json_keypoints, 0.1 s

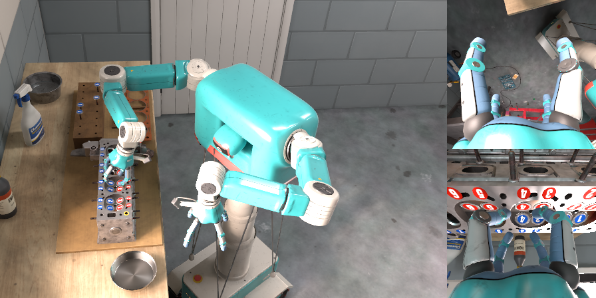R 482 -189 161, 30 -17 -94, 94 24 25, 49, tips 0 -32 123, 32 0 124, 0 31 123, -31 0 123. L 460 278 311, 0 0 -100, 0 -100 0, 126, tips 0 73 123, 73 0 123, 0 -73 123, -73 0 123. Base. Camera 1070 911 1441, -52 -52 -68, -75 66 8
{"right": {"points": [446.6, -168.7, 273.3, 449.9, -197.3, 151.8, 514.7, -180.7, 169.3], "thumb": [0.0, -31.8, 122.8], "index": [31.8, 0.0, 123.5], "middle": [0.0, 30.7, 122.9], "ring": [-30.7, 0.0, 123.3]}, "left": {"points": [460.0, 277.7, 431.2, 459.9, 204.6, 311.2, 459.7, 350.7, 311.1], "thumb": [0.0, 72.7, 123.1], "index": [72.8, 0.0, 123.1], "middle": [0.0, -72.8, 123.1], "ring": [-72.8, 0.0, 123.1]}, "base": [0.0, 0.0, 0.000]}

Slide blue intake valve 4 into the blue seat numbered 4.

{"right": {"points": [440.6, -176.9, 290.9, 444.0, -204.7, 169.3, 508.2, -188.4, 186.6], "thumb": [0.0, -31.4, 123.7], "index": [31.3, 0.0, 123.5], "middle": [0.0, 30.9, 122.9], "ring": [-30.9, 0.0, 123.0]}, "left": {"points": [460.1, 277.6, 431.1, 460.1, 204.5, 311.2, 459.9, 350.6, 311.1]}, "base": [0.2, 0.0, 0.000]}
